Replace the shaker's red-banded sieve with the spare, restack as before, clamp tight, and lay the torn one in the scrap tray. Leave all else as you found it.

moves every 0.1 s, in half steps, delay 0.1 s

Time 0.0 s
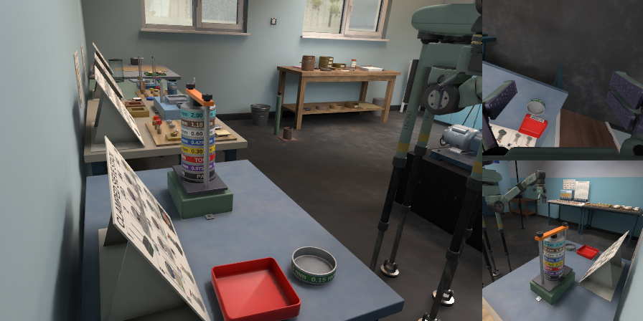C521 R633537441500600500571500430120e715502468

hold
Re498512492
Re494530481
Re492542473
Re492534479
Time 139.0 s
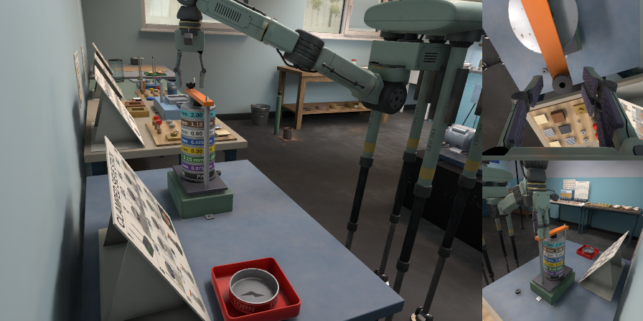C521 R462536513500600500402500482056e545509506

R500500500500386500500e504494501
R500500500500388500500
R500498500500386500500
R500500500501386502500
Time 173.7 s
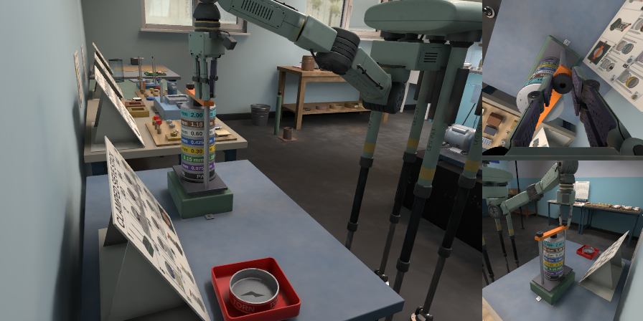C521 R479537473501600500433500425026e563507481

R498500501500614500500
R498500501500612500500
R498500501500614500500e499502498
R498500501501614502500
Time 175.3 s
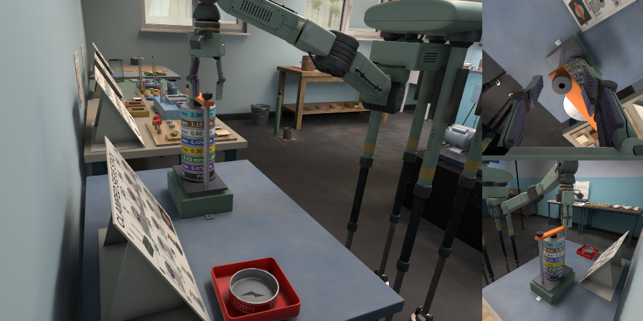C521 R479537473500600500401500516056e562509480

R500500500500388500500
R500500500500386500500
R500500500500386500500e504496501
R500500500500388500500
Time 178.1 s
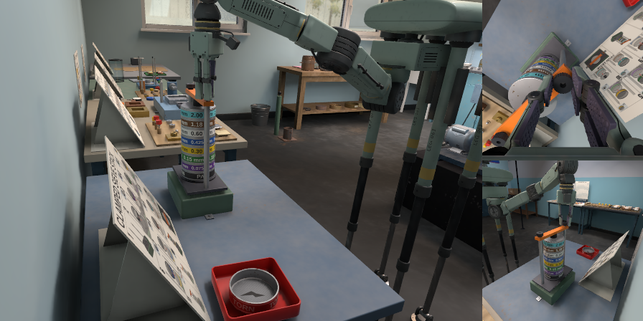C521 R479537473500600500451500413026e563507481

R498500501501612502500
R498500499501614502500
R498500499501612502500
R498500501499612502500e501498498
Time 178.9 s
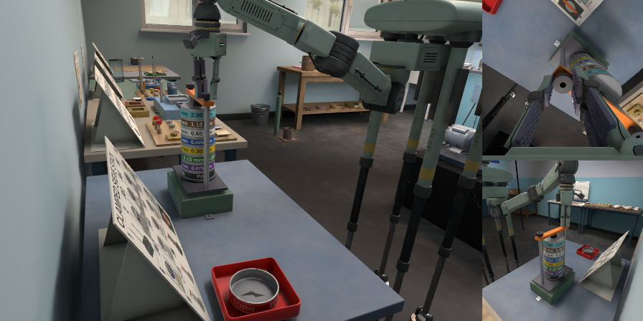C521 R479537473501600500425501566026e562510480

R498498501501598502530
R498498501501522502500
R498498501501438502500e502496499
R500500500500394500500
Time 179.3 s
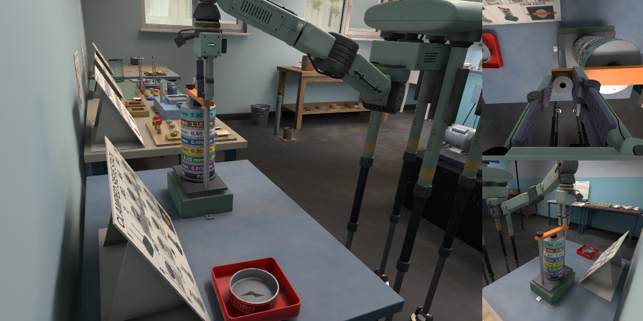C521 R479537473500600500462500593030e562510480

R502500499500388500500
R500500500500386500500e504494501
R500500500500388500500
R500500500500386500500
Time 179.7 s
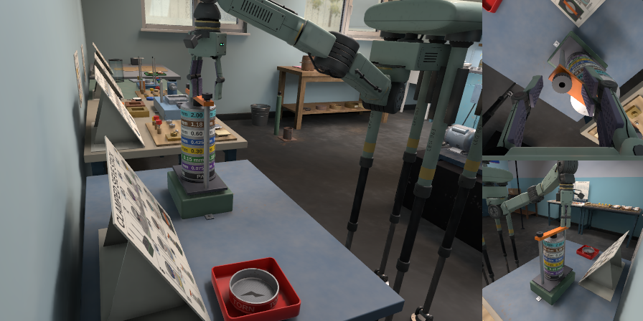C521 R479536473500600500404500527056e562509480

R500500500500388500500e502494501
R500500500500386500500
R502498499500388500500e505492503
R500502500500388500500
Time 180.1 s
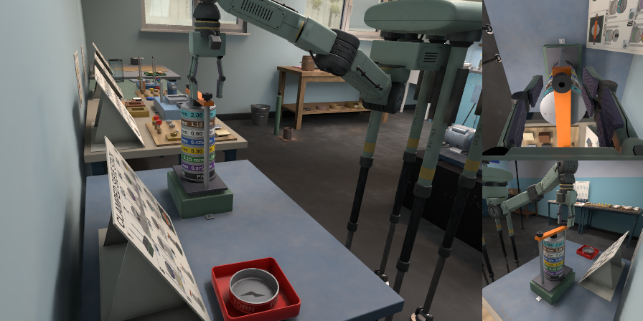C521 R479536473500600500416500446056e563508480

R500500500500390500500
R500500500500386500500e505492503
R500500500501384502500
R500500500501386502500
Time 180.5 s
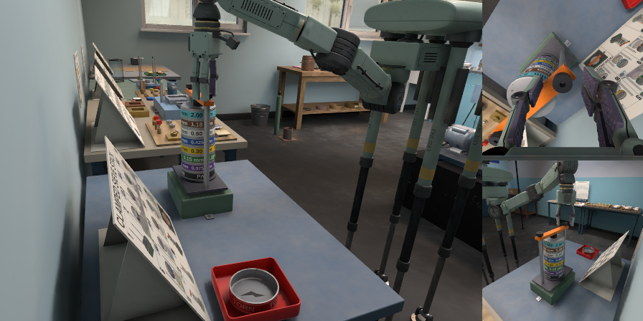C521 R479537473500600500473500404056e563507481

R500500500502388499500e501494504
R500500500502388499500
R501498502500388500500
R500500500500388500500e503492503
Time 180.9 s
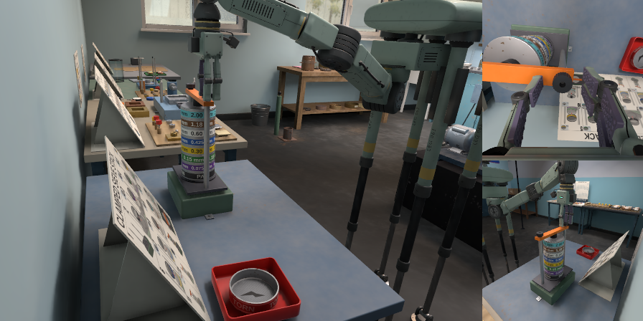C521 R479536473500600500554500416056e564505481

R500500500500386500500
R500500500500386500500
R500500500500386500500e503490503
R500500500500388500500
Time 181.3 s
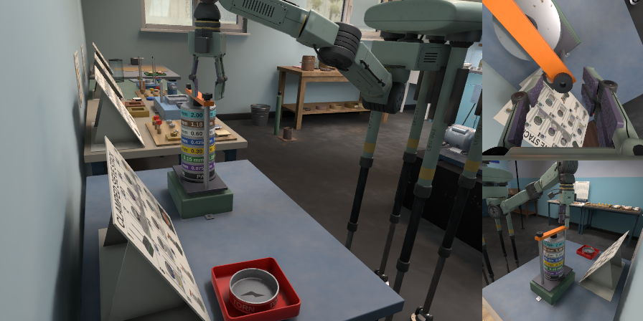C521 R479536473500600500599500483056e564504481

R500498500500388500500
R500500500500386500500e504492505
R500500500500388500468
R500500500500388500500
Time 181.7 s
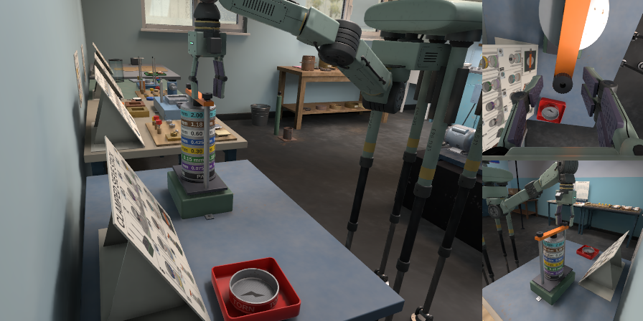C521 R479537473500600500579500562056e564502482

R500500500500394500500e504490505
R500500500500434500500
R500498500500474500500
hold
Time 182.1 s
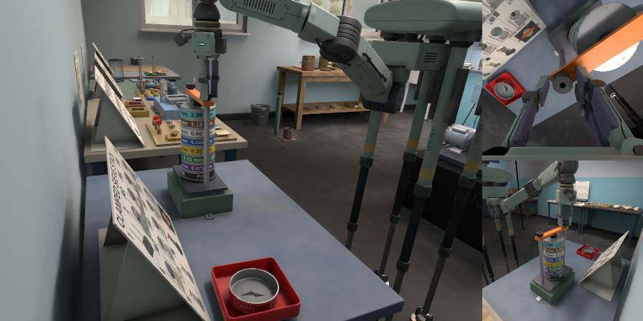C521 R479536473500600500521500598033e565500483

hold
R500500500500548500497
R500500500500594500500
R500500500500612500500e503508495
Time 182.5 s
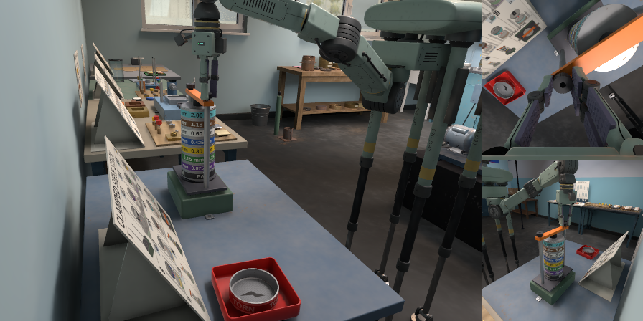C521 R479536473500600500531500595026e564501483

R500500500500612500500
R500500500500614500500
R500500500500612500500e501506496
R500500500500614500500
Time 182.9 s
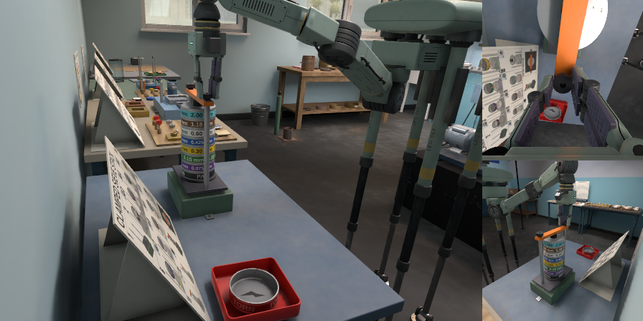C521 R479536473500600500591500542026e564503482

R500500500500612500500
R500500500500612500500e499506498
R499500498500614500500
R499500498500612500500e498504499
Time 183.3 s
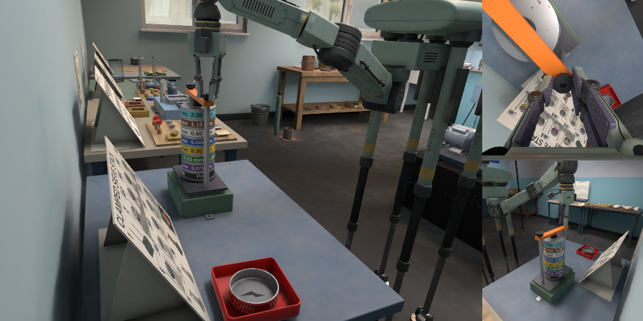C521 R479536473500600500591500460026e564505481

R499500498500614500500
R499500498500614500500
R498500499500612500500e498504501
R498500499500614500500
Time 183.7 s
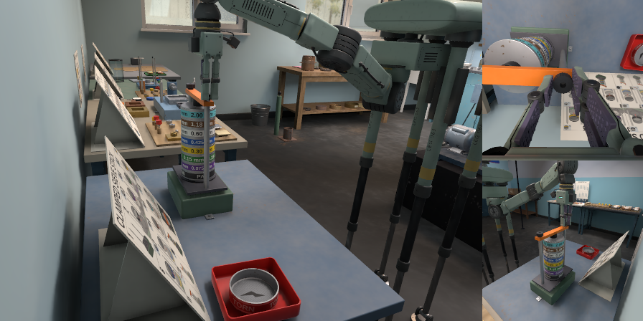C521 R479537473500600500522500402026e563506481

R498500499500614500500
R498500499501612502500e499504498
R498500499501614502500
R498500499501614502500
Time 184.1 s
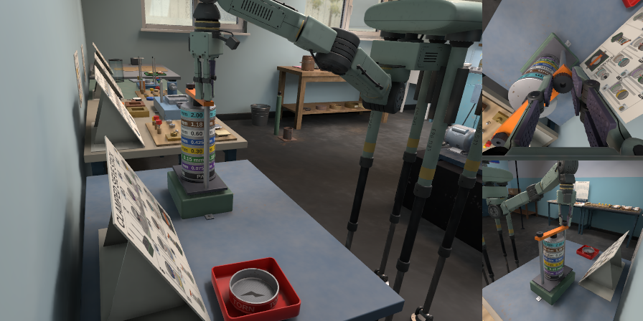C521 R479537473501600500451501413026e563507480

R498500501500614500500e500506500
R498500501501612502500
R498500501501614502500
R498500501501614502500e499502498
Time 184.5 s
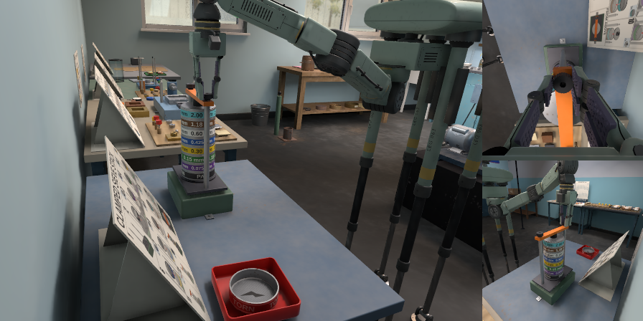C521 R479537473501600500402501478026e562509480

R498498501498614501500
R498498501498614501500
R498498501501614502500e499502498
R498498501502616501500
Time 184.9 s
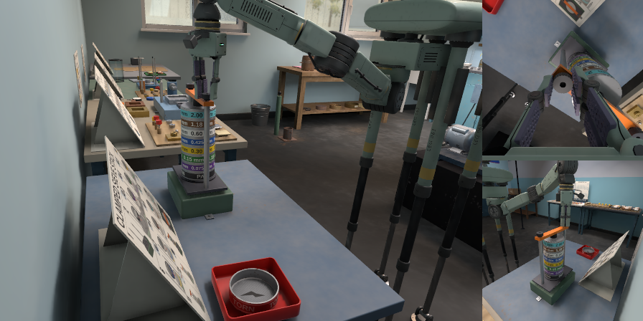C521 R479537473501600499418501557026e562510480

R498498501500598500529
R498498501500522500500e501500502
R501500502500436500500
R502500499500394500500e506494498
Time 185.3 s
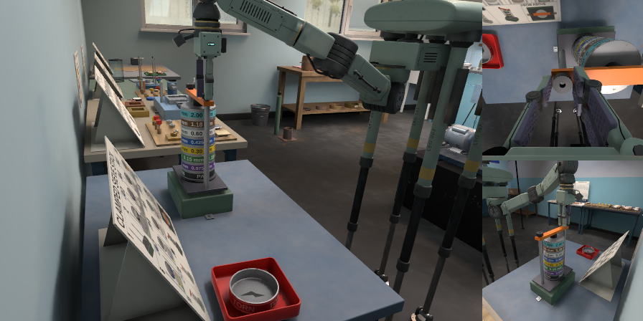C521 R479536473500600500462500593033e562510480

R500502500500388500500
R500500500501388502500
R500500500501388502500e504494499
R499500498500384500500
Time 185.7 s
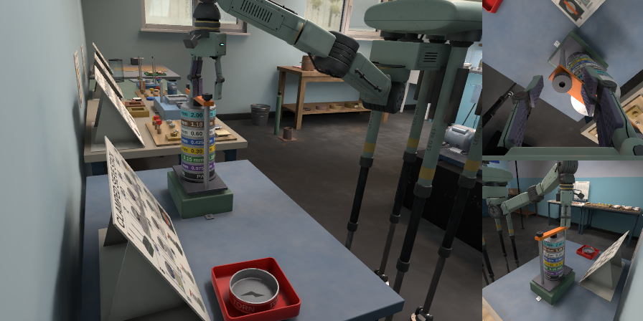C521 R479536473500600500407500538055e562510480

R500500500500386500500
R501500502500388500500e502492501
R500500500500386500500
R500498500500388500500
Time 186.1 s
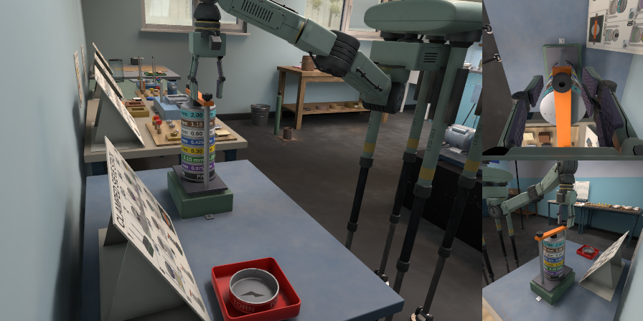C521 R479537473500600499415500447055e563508480

R500500500502386499500e501494504
R500500500500388500500
R500500500500388500500
R500500500501388502500e504492499
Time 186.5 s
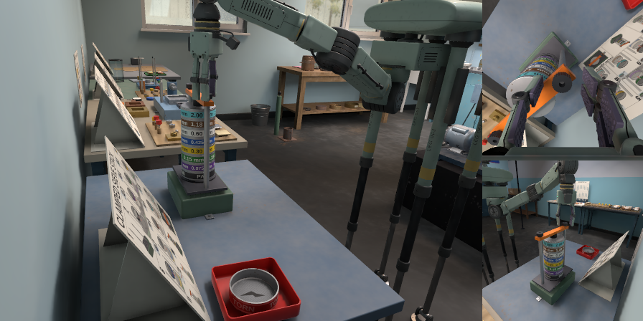C521 R479537472500600500473500404055e563507481

R500500500500386500500
R500498500500388500500
R499500502500386500469e503492503
R499502498500386500500
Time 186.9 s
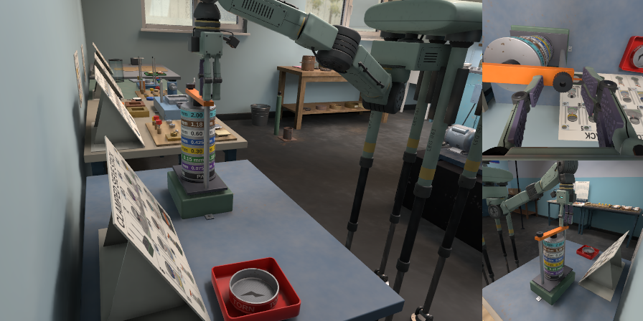C521 R479536473500600500553500415055e563506481

R501500498500394500500
R500500500500434500500
R500500500500478500500
hold
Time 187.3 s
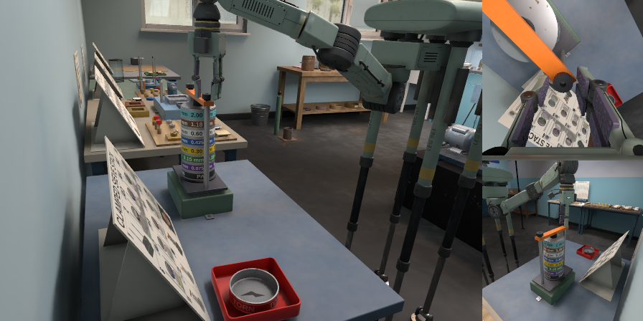C521 R479537473500600500596500471031e563505481

hold
R500500500501500502496
hold
R500500500500500500500
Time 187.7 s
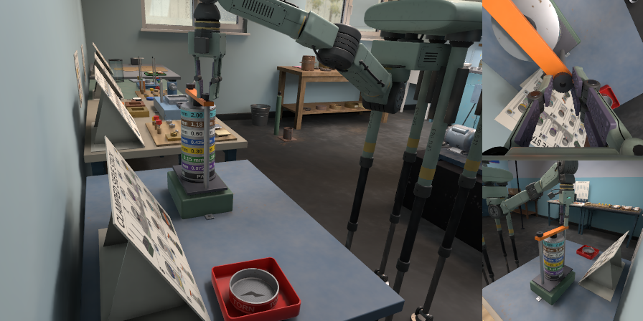C521 R479537473500600500596500471027e564505481

hold
hold
R500500500500546500500e499496504
R500500500500594500500
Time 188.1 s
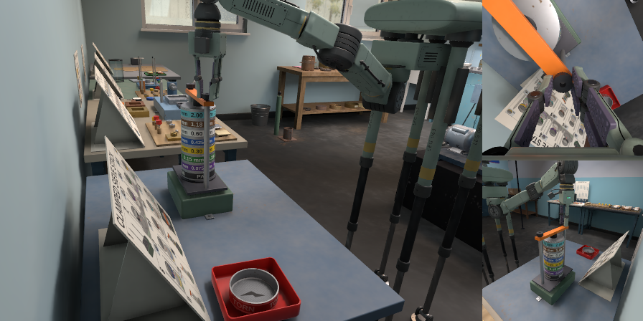C521 R479537473500600500591500459026e564505481

R500500500500612500500
R500498500500614500500e498504499
R500498500500612500500
R500498500500614500500
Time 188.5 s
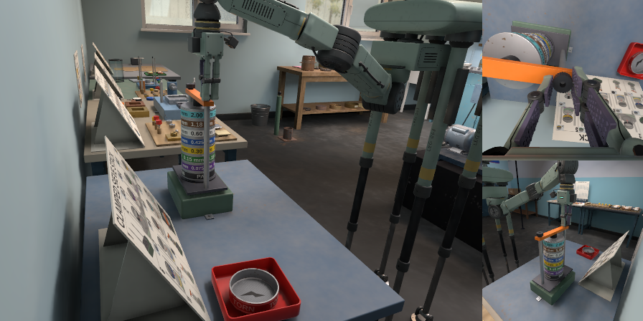C521 R479537473500600500542500409026e564506481

R500498500500614500500e500504500
R500498500500616500500
R500498500501614502500
R500498500501614502500e499504496
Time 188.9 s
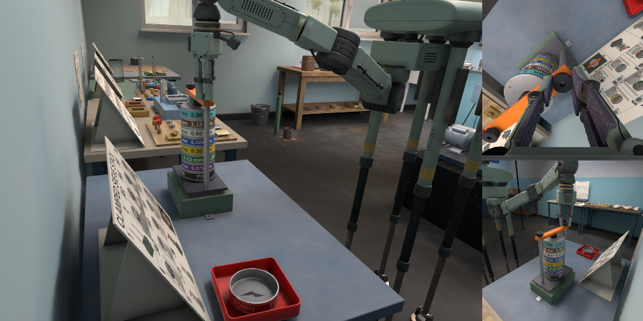C521 R479537473500600500451500413026e563508480

R500498500500614500500
R500498500498612501500
R500498500500614500500e500502500
R499498498500614500500
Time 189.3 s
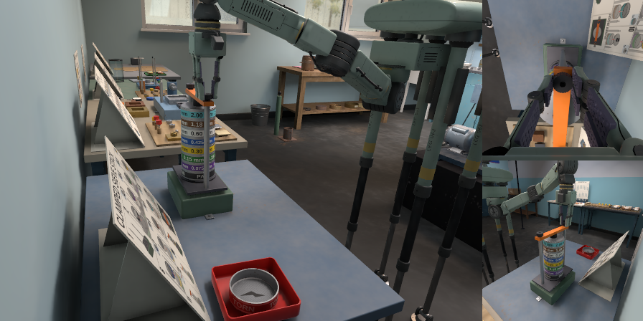C521 R479537473500600500405500469026e563509480

R500498500500612500500
R498498501500614500500e499504502
R498498501500612500500
R498498501501612502500
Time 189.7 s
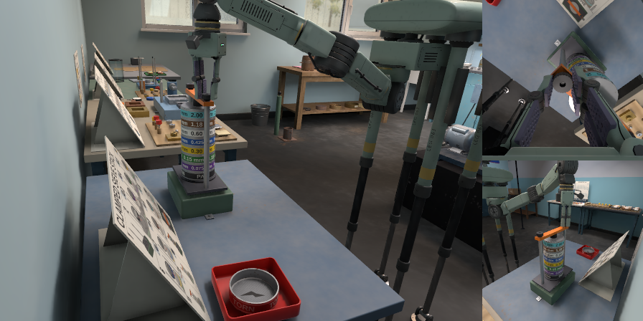C521 R479537473501600500419500558026e562510480

R498498499501612502500e502500499
R498498501500600500529
R498498501500522500500
R500500500500442500500
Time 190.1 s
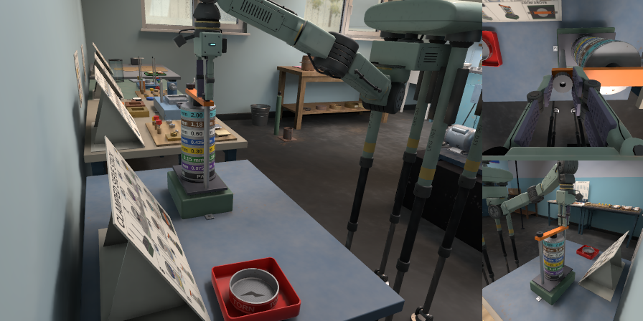C521 R479536473501600500467500594030e562510480

R501502498500400500500e508494498
R500500500500390500500
R500498500500392500500
R500500500500392500500
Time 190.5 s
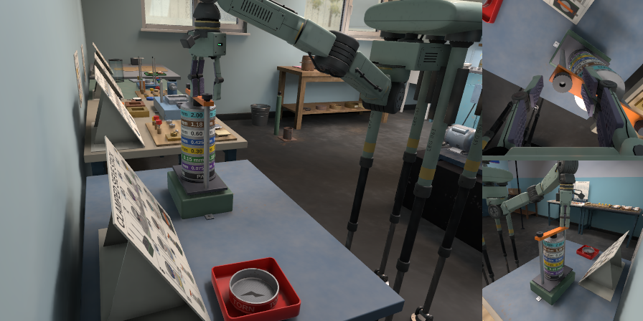C521 R479536473500600500413500550055e562509480

R500502500500390500500e504494499
R500500500500394500500
R500498500500392500500
R500500500500392500500e502494501
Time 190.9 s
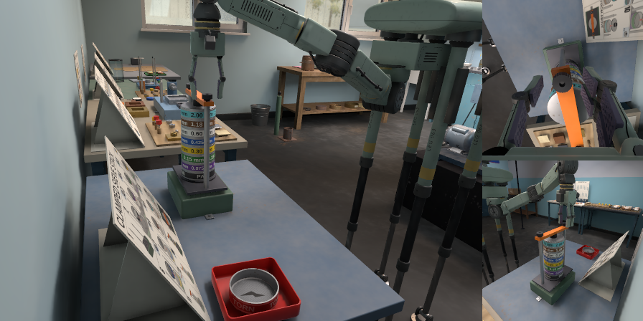C521 R479536473500600500404500472055e562508480

R500500500500394500500
R500500500500392500500
R500500500500392500500e502494501
R500502500500390500500
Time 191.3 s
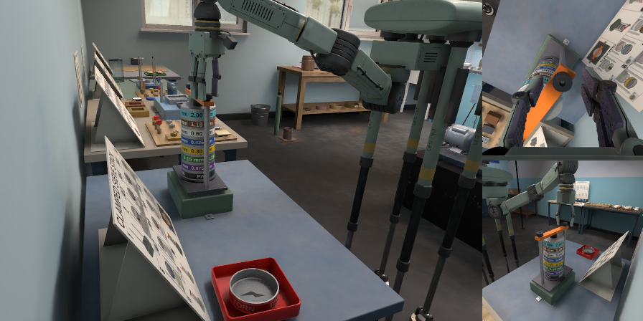C521 R479537473500600500462500407055e563507480

R500500500500392500500e503490503
R500500500500392500500
R500498500500392500500
R500500500500392500500e503494503
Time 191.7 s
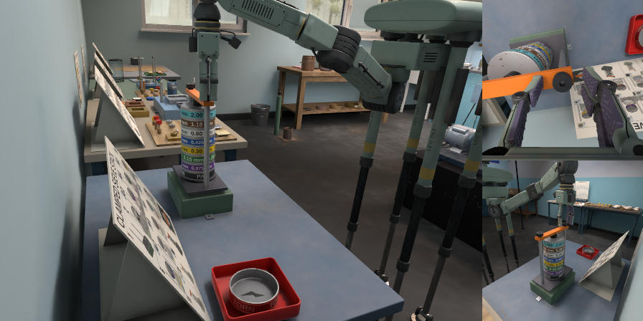C521 R479537473500600500530500405055e563506481

R500500500500390500500
R500498500501394502462
R500500500501392502500e504492501
R500500500500398500500
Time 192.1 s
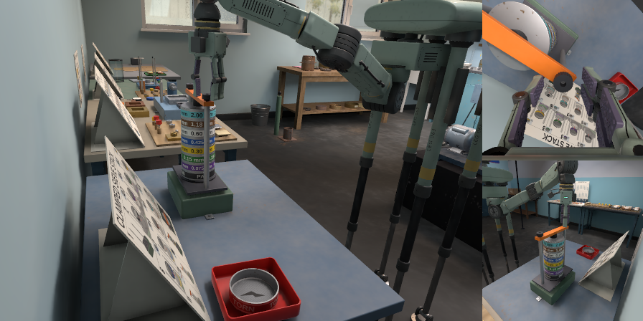C521 R479537472500600500594500465048e564505481

R501500502500436500500
R500500500
hold
hold
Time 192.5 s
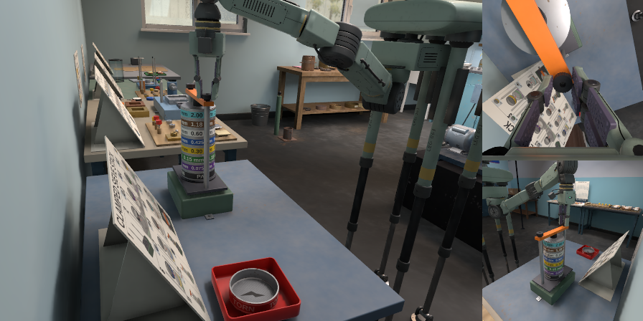C521 R479537473500600500600500492026e564504481

R500500500500544500500
R500500500500590500500e498502499
R500500500500606500500
R500500500500610500500
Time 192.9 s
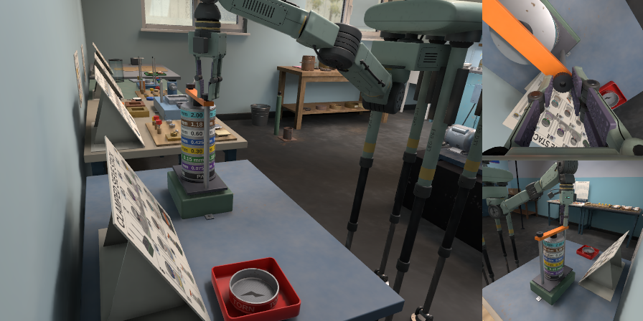C521 R479537473500600500588500452026e564505481

R500500500500606500500e498504499
R500500500500608500500
R498500501500610500500
R498500501500610500500e498504501
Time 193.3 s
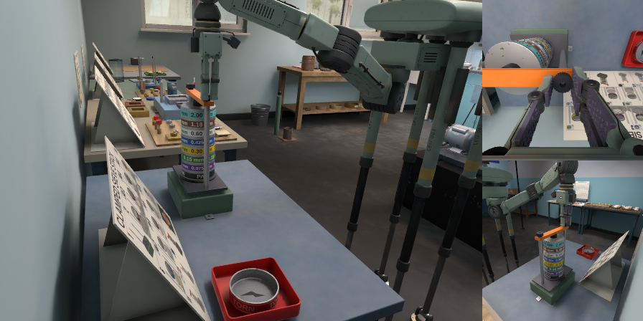C521 R479537473500600500528500404026e564506481

R498500501500610500500
R498500499500608500500
R498498501500608500500
R498498501501608502500e501502498
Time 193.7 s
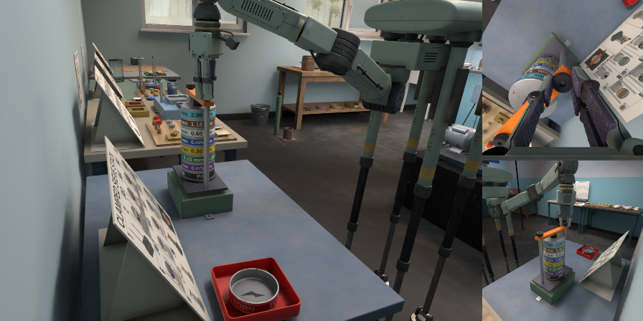C521 R479537473501600500442500419026e562508480

R498498501501610502500
R498498501501610502500
R498498501500608500500e501502502
R498498501500608500500
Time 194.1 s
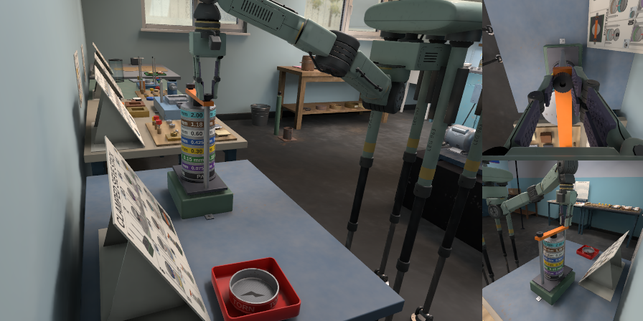C521 R479537473500600500401500485026e562509480

R498498501500610500500
R498498501501612502500e501502498
R499498502501614502500
R500498500501602502500
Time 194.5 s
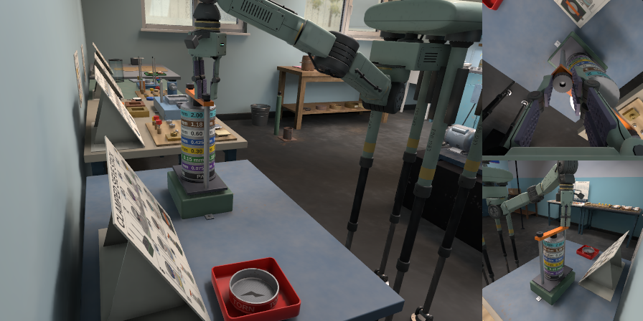C521 R479537473500600500415500553027e562509480

R498500501500566500500
hold
R498500501500506500500
hold
